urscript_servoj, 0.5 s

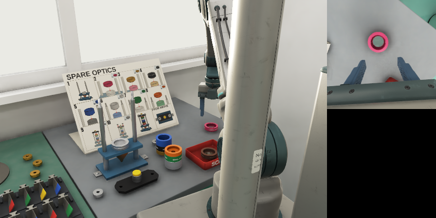R joints 14 36 -17 99 14 47 6, 526 -239 86, -1 1 -100, -70 -71 0, 68. Torso joints 466. Camera -319 378 541, 83 -40 -39, -44 -90 -1
servoj([0.2512, 0.6306, -0.3050, 1.7304, 0.2449, 0.8286, 0.1098])
rq_move(96)
set_torso([0.466])

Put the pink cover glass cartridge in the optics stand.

servoj([0.2873, 0.7111, -0.2922, 1.6006, 0.2597, 0.8680, 0.0983])
